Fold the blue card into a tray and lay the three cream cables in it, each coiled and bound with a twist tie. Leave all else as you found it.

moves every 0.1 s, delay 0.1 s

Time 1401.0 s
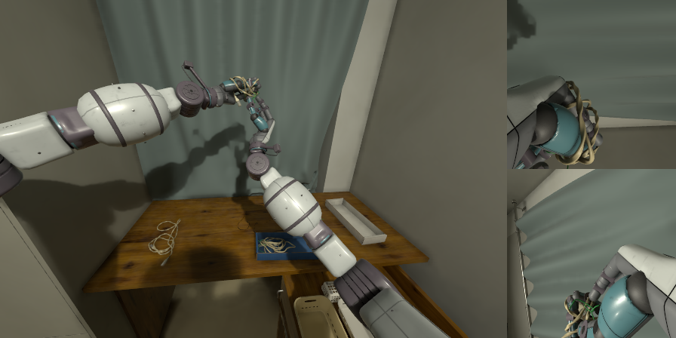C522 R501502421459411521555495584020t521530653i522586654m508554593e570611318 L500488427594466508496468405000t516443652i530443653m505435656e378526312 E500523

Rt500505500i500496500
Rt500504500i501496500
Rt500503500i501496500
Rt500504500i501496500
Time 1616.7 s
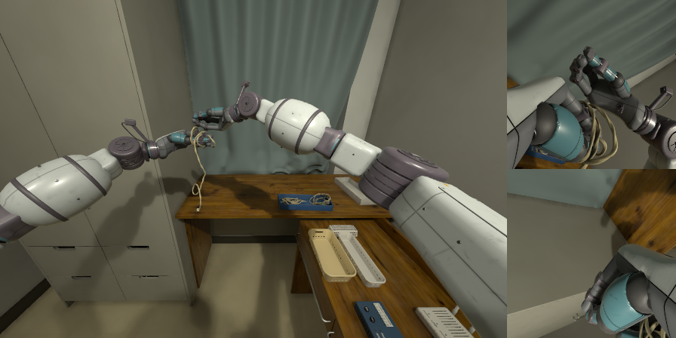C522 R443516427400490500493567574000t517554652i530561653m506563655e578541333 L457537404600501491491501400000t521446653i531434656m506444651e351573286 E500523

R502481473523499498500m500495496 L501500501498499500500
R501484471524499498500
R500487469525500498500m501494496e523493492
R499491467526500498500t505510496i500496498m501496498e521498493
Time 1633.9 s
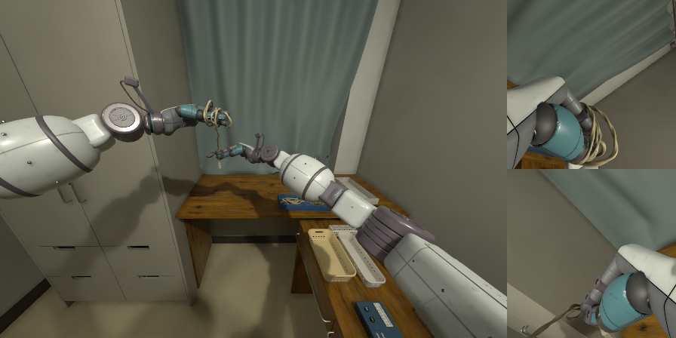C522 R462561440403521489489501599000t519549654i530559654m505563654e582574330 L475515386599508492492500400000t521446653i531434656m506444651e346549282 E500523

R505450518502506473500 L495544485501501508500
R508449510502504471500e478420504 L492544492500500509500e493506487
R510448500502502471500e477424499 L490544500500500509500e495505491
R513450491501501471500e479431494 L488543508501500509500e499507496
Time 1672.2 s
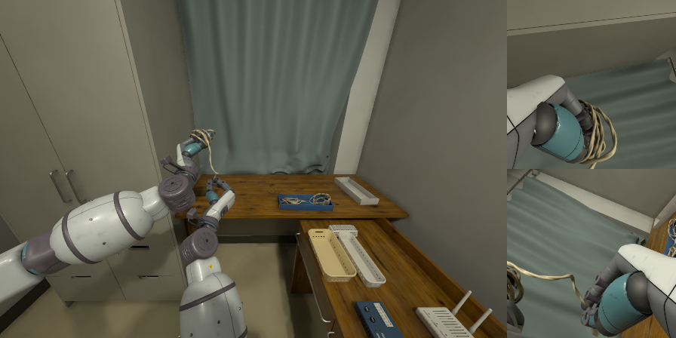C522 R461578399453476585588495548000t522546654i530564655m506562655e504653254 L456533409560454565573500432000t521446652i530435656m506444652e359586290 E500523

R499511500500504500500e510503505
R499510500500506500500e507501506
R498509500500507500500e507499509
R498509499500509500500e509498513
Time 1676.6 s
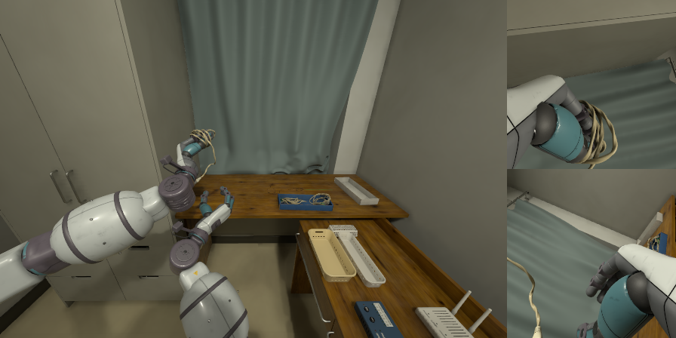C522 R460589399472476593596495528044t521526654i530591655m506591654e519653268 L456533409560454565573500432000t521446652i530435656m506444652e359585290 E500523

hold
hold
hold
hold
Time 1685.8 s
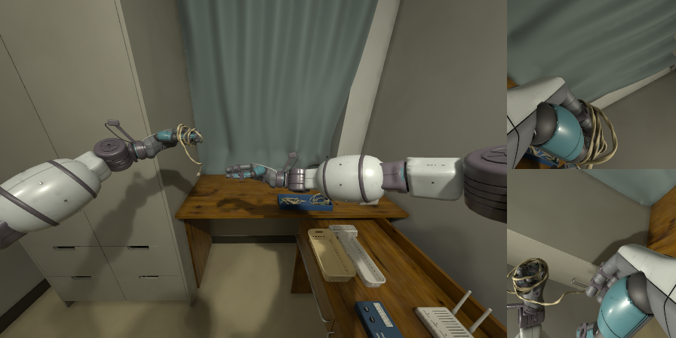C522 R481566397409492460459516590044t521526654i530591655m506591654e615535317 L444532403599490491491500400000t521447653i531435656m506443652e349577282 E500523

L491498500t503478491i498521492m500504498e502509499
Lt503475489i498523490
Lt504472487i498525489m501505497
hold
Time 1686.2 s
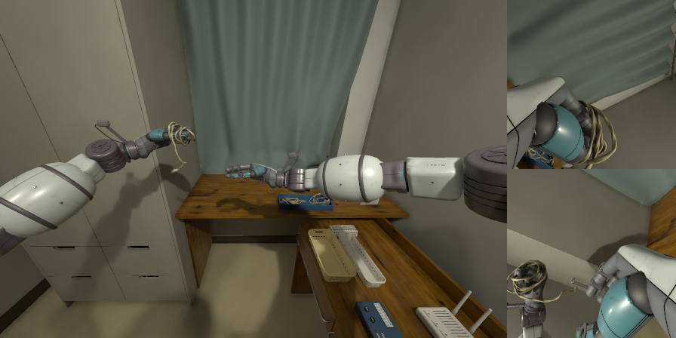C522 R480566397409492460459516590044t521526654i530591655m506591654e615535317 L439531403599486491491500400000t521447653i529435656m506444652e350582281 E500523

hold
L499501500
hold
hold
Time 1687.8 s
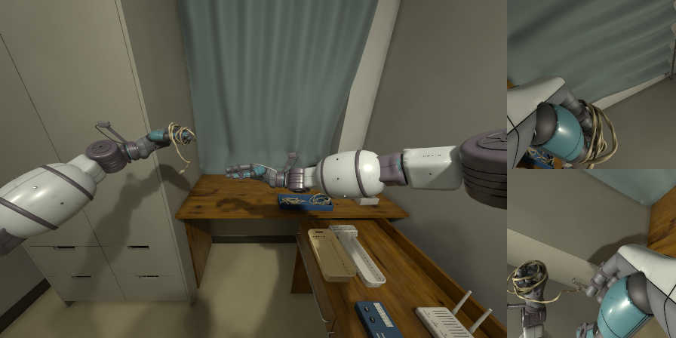C522 R480566397409492459459516590044t521526654i530591655m506591654e612528318 L439531403599486491491500400000t521447653i530435656m506444652e350582281 E500523

hold
hold
hold
hold
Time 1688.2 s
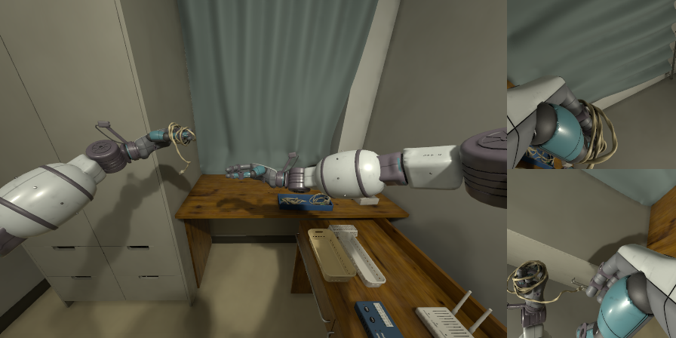C522 R481566397409492459459516590044t521526654i530591655m506591654e611527318 L439531403599486491491500400000t521447653i530435656m506444652e350582281 E500523

hold
R488493492503507498500t500502500i500498500m500499500
R479488484505514496500t500506500i500495500m500496500
R480487483504513496500t500509500i500492500m500492500
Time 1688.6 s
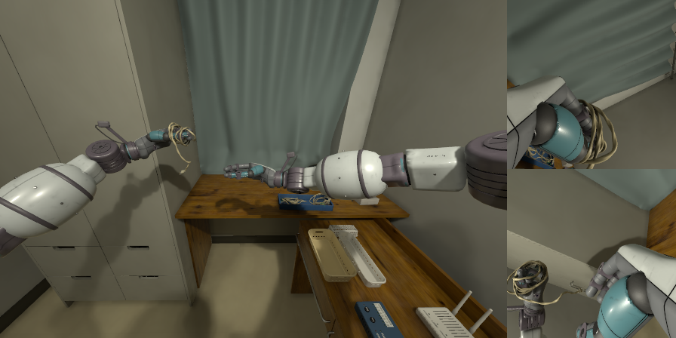C522 R479565396408493463462515591044t521526654i530590655m506591654e613528317 L439532403599486491491500400000t521447653i530435656m506444652e350582280 E500523

R488492488502508497500t500511500i500490500m500490500
R491494494502506498500t500511500i500489500m500489500e509520497
R491496496502505499500t500504500i500494500m500495500e509525497
R489497494502505499500t500504500i500494500m500495500e508538498
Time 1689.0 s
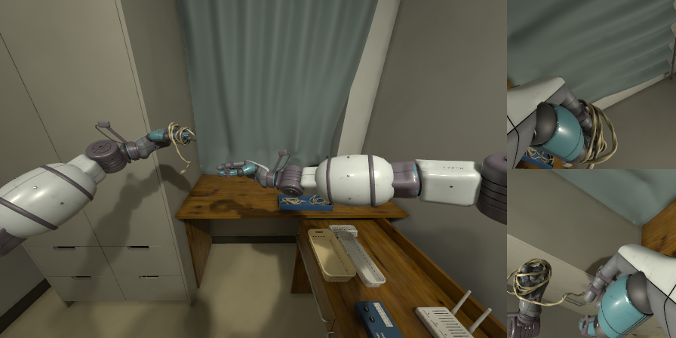C522 R472561392403500477477512597019t522539654i530578655m506579654e620536314 L439531403599486491491500400000t521447653i530435656m506444652e350582281 E500523

R489496492501505499500t500503499i500497499m500499500
R491495491501505498500t500501500i500499500e504567496
R493494492502505498500t500501500i500499500m500498500e498570495
R494493494503506499500t500509497i500494498m500497499
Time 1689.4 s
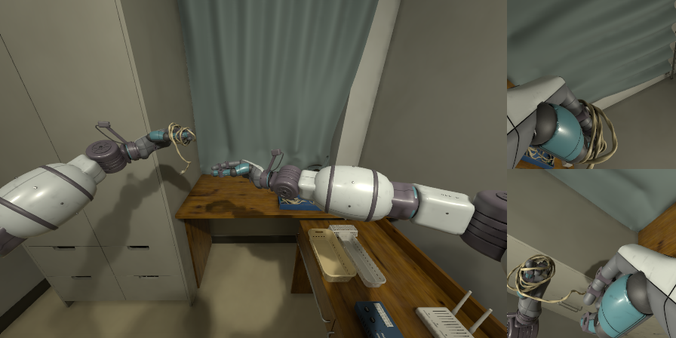C522 R468560389401503483483511598013t522542653i530574654m506577654e622556313 L439532403599486491491500400000t521447653i530435656m506443652e350582281 E500523

R492495494502506499500t499500500i500499500m500498500
R490494494502506499500t500499500
R489493494502506499500
R485493490503508499500
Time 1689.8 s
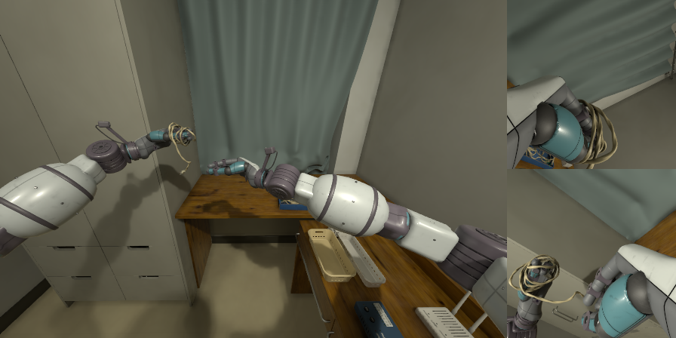C522 R464557387400506493493508599011t521543653i530573655m506574654e619578312 L439532403599486491491500400000t521447653i530435656m506444652e350582281 E500523

R479489485504513497500
R472487482504515496500
R469486483505514496500 L499500500
R469488487504511497500
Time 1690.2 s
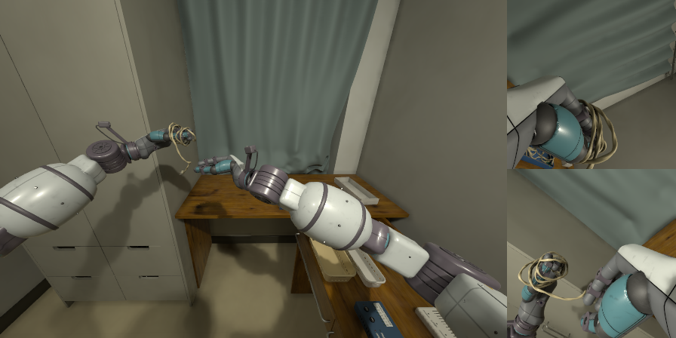C522 R455553382401511511511503599012t522542653i530574655m506574654e606593314 L439532403599486491491500400000t521447653i530435656m506444652e350582281 E500523

R470491491503508498500e461508514
R471494495e466501513
R472496499501501499500e471498512
R474497503e475497510
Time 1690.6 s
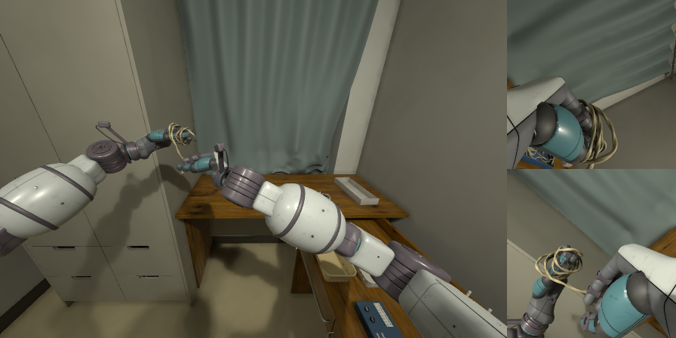C522 R443550379403513521521499598012t522542653i530574655m506574654e591597319 L439532403599486491491500400000t521447653i530435656m506444652e350582281 E500523

R477499506500499500500e480496508
R482499510500498500500e485496506
R489499514e490495505
R494498517e493494504
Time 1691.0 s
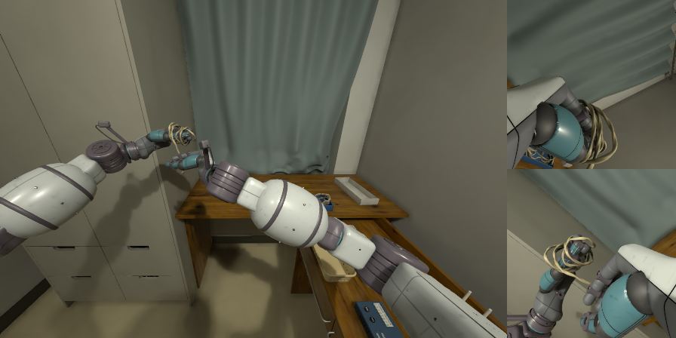C522 R435549382403514519519498598012t522542653i530574655m506574654e582596323 L439532403599486491491500400000t521447653i530435656m506444652e351582281 E500523

R497498519e495494504
R499498520e497494503
R500500521e497494503
R499498521e497493503
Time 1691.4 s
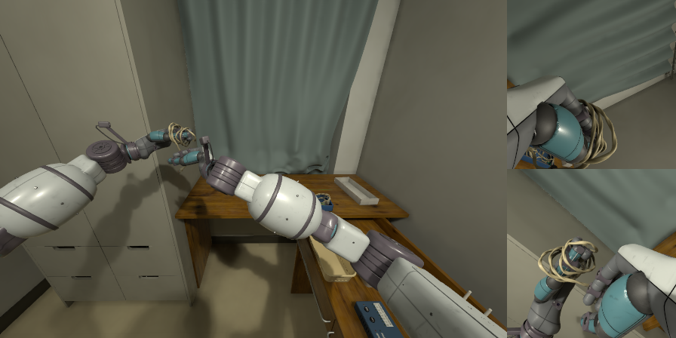C522 R433548390403514519519498598012t522542653i530574655m506574654e579593325 L439532403599486491491500400000t521447653i530435656m506444652e350582281 E500523

R499499520e496493504
R498499520
R498499521
R498499521
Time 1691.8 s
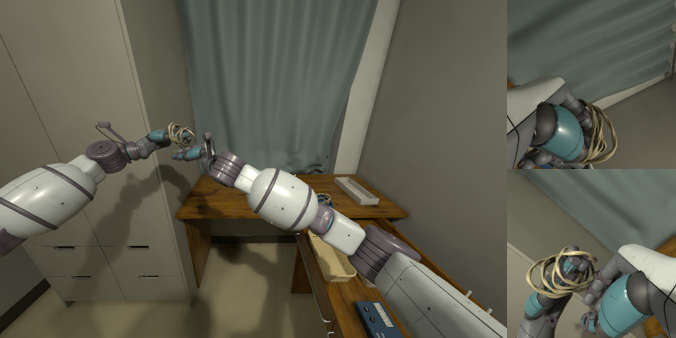C522 R433548399403514519519498598012t522542653i530574655m506574654e578590326 L439532403599486491491500400000t521447653i530435656m506444652e350582281 E500523

R499499521
R499499521e495491504
R500498521500501500500e495491504
R499498520500502500500e493492504
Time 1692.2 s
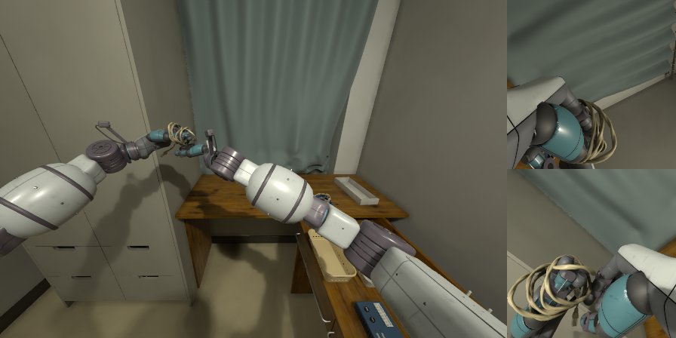C522 R432547408403514519519498598012t522542653i530574655m506574654e575588328 L439532403599486491491500400000t521447653i530435656m506444652e350582281 E500523

R499499520
R498495519
R498493519500502500500e493488505
R498492518e494484505
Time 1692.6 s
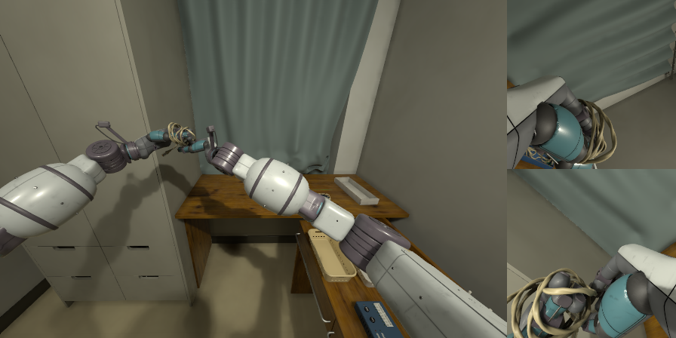C522 R432546416403514520520498598012t521542653i530574655m506574654e573584329 L439531403599486491491500400000t521447653i530435656m506443652e350582281 E500523

R499490518500502500500e494484505
R499487516500502500500e492486505
R498487513500502500500e491488504
R497483511500502500500e491486504
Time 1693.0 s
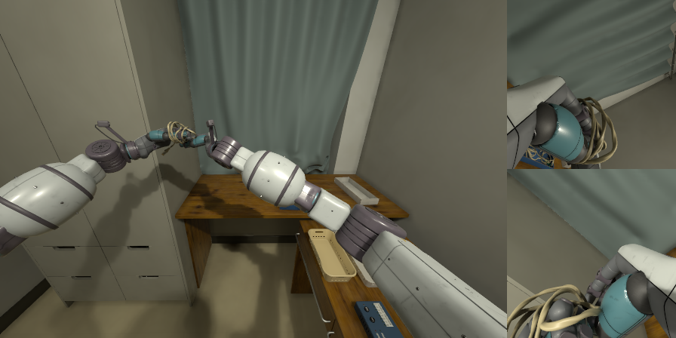C522 R431542423404514523523498597015t519539653i530574655m506574654e570578331 L439531404599487491491501400000t521447653i530435656m507443652e350582281 E500523

R496479508500502500500t505505500e491484505
R496478506499502500500t508507500e491485505
R496475504499502501500t512510500e490485504 Lt504473488
R496470503499502503500t516513499e490484504 L505507498496501499500
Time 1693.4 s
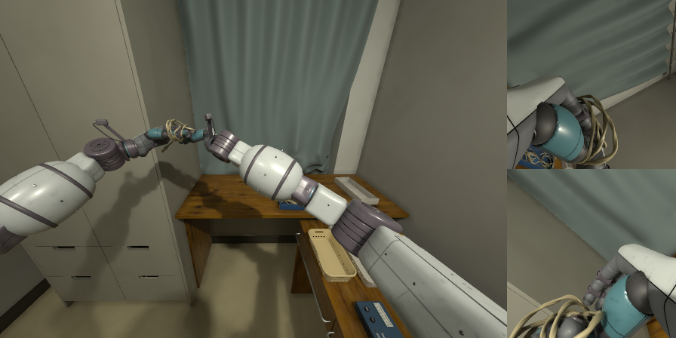C522 R431537426404513525524496597020t510534653i530574655m506574654e567575333 L438530404599488492492503400000t521446653i530435656m507442652e351582281 E500523

R496469500498501504500t519515499
R495469497497501505500t522516499
R494466494497500505500t525517499
R493466490497499505500t528515499
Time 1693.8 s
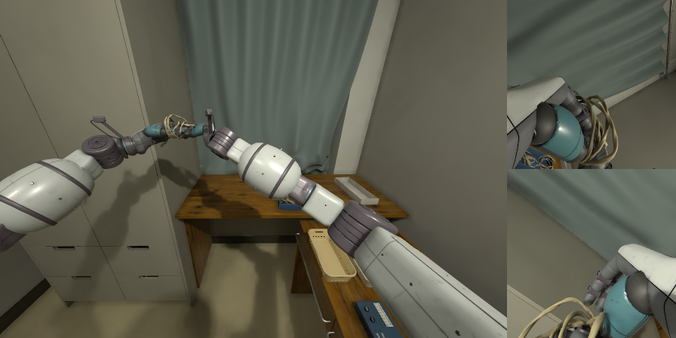C522 R430530426404505526525495597014t505540651i530574655m506574654e565576333 L437527403599489492492506400000t521447653i530435656m508443652e351581282 E500523

R493467485496499505500t530511499
R492474482496499505500t527500500e495491502
R495484482496498504500t515496500e499497501
R497488481498498503500t507493502e502501500
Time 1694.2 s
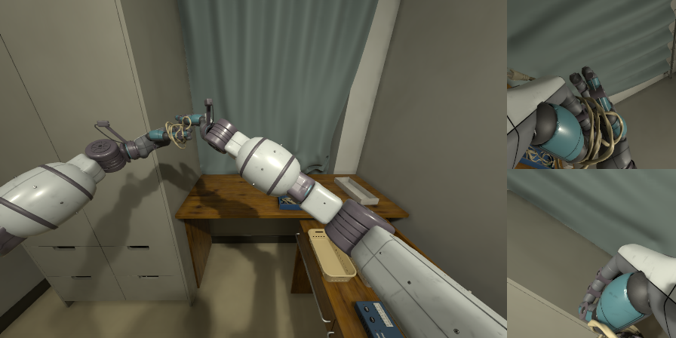C522 R429520421403497523523498597000t535554650i530574655m506574654e563575333 L439531403599487491492502400000t521447653i530435656m507444652e350582281 E500523

R499492480498498503500t500492503e503504499
R500494480499498502500t494491503
R500497480t491492502
R500500483500499500500t490493501
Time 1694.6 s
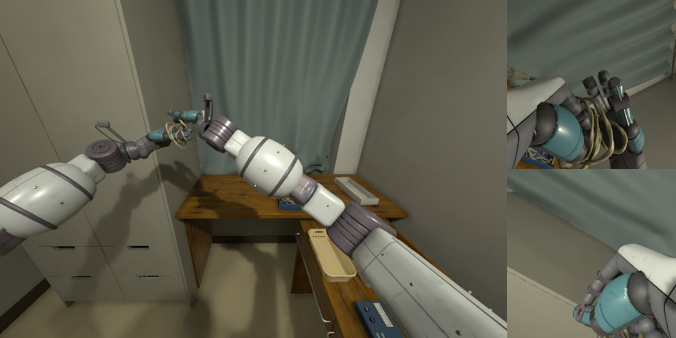C522 R428516413402494519519500598008t535546653i530574655m506574654e564577332 L439532403599487491491500400000t521447653i530435656m507444652e350582281 E500523

R500500491t490494501
Rt491496500
Rt492497500
Rt494499500
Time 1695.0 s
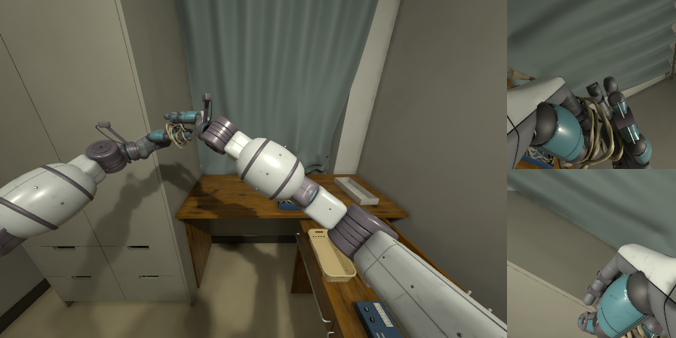C522 R428516409402494519519500598014t524540654i530574655m506574654e565578332 L439532404599486491491500400000t521447653i530435656m507444652e350582281 E500523

Rt496500500
R500500499
R499501496500500499500t499501500
R498503493500500498500t500502500
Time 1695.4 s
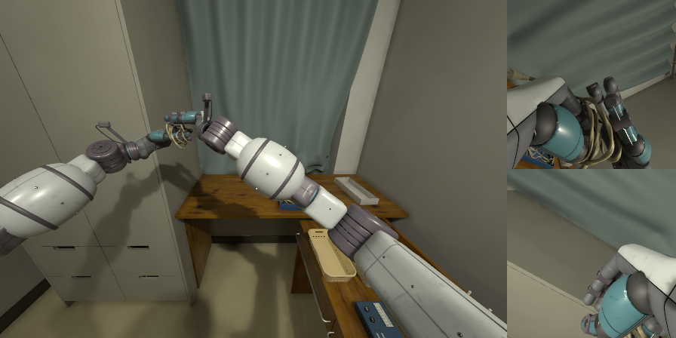C522 R428516409402494519519500598015t519539654i530574655m506574654e566578332 L439532404599486491491500400000t521447653i530435656m507444652e350582281 E500523

R498503491500500498500
R498503491500500498500t501501499e503498500
R498502491t501501499e503498500
R498501490500500499500t502501500
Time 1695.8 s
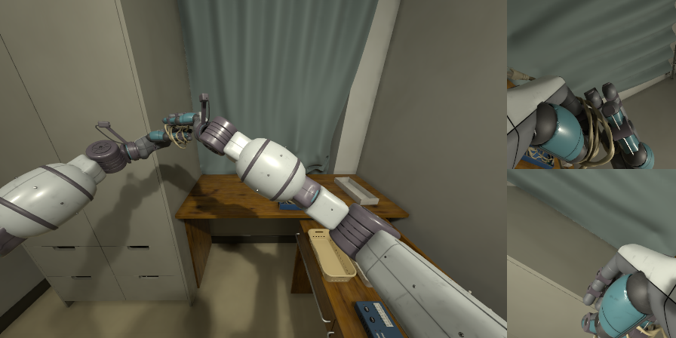C522 R427518406402497519519500598013t519541653i530574655m506576655e567578332 L439532403599486491491500400000t521447653i530435656m507444652e350582281 E500523

R498501489m500497499 L501500500
R498501489m500496499
R497501489499500499500m500495498
R497501489m500494498
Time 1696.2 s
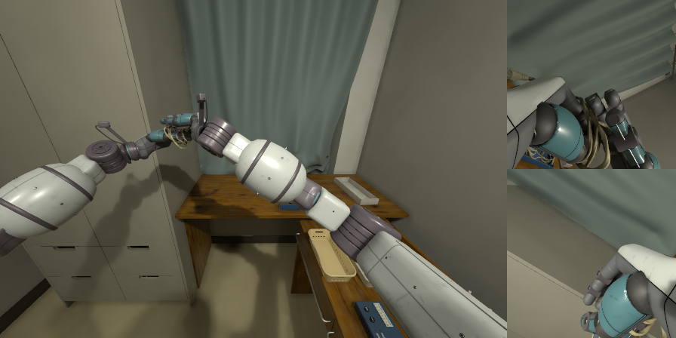C522 R427518402402498519519500598013t521542653i530574655m506578656e567578332 L439532403599486492492500400000t521447653i530435656m507444652e350582281 E500523

R498501492m500493498
hold
R498501497m500492498
Rm500491497
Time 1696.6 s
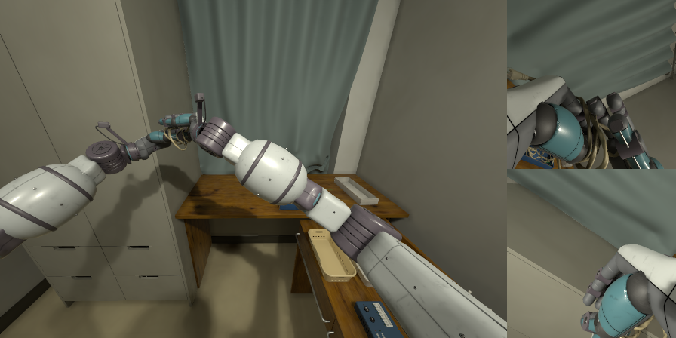C522 R427518400402499519519499598013t521542653i530574655m506578656e567579332 L439532403599486492492500400000t521447653i530435656m507444652e350582280 E500523

R498500497m500490497
R498496497499499500500
R498491497499499499500m500491497
R498487497499499499500m500492497e502483504
R499487499499499499500e502482504
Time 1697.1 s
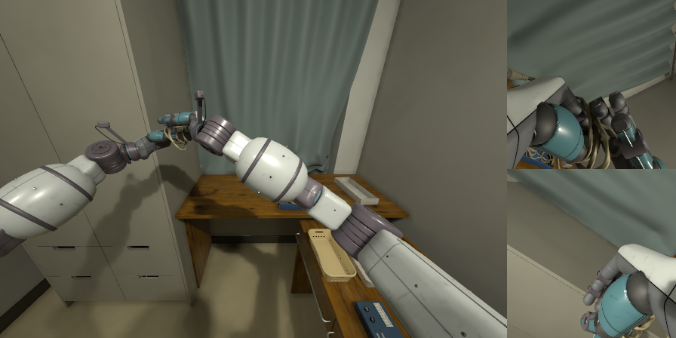C522 R426517400402500517517499598010t521542653i530574655m506572654e568577332 L439532403599486492492500400000t521447653i530435656m507444652e350582280 E500523

R500487501499499498500m500499500
R500487501499498498500m500501501
R499487500500498498500m500505502
R500488500500499498500m500506502
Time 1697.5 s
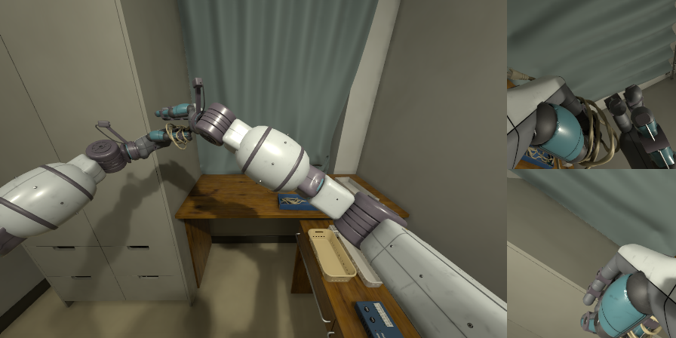C522 R426512399401502516516500599008t521542653i530574655m506568652e569569333 L439531403599486491491500400000t521447653i530435656m507443652e350582281 E500523

R500491500
hold
hold
hold
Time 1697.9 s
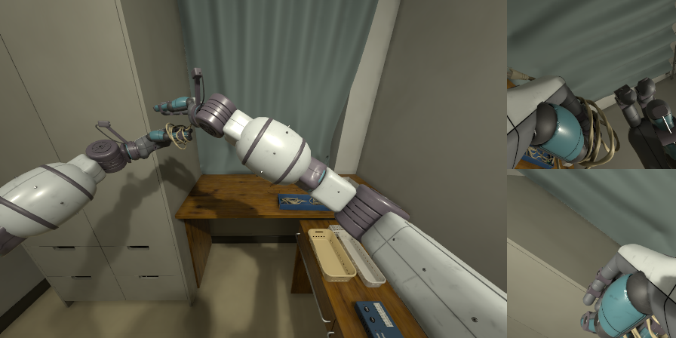C522 R426508399401504514514500599011t521542653i530574655m506574654e569565334 L439531403599486491491500400000t521447653i530435656m507443652e350582281 E500523

hold
R513495500500498500500
R526490501500497500500e527490496
R535488502500497500500e534486495
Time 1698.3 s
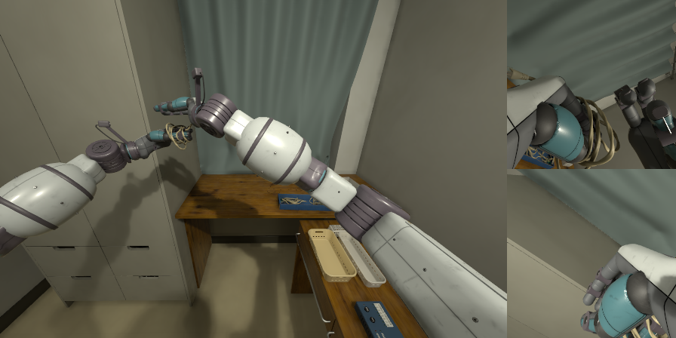C522 R426508399401504514514500599011t521542653i530574655m506574654e570565334 L439531403599486491491500400000t521447653i530435656m507443652e350582281 E500523

R535491501500496499500
R536500503499495497500
R536506504499494496500
R535515506499493494500e541485487
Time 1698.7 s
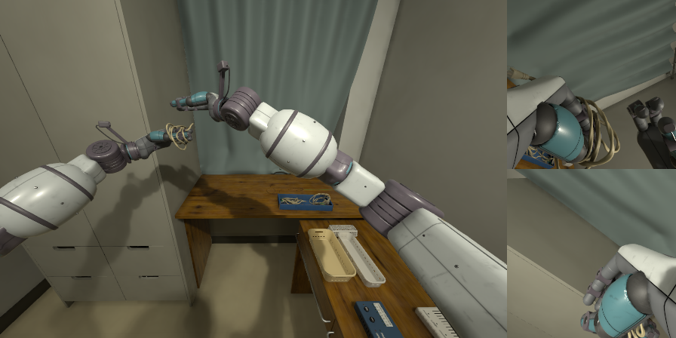C522 R441504400400506508508500600011t521542653i530574655m506574654e584560331 L439532403599487491491500400000t521447653i530435656m507443652e350582281 E500523

R533521507499492493500
R527527509498490494500
R519535511497488494500
R510539513497487495500
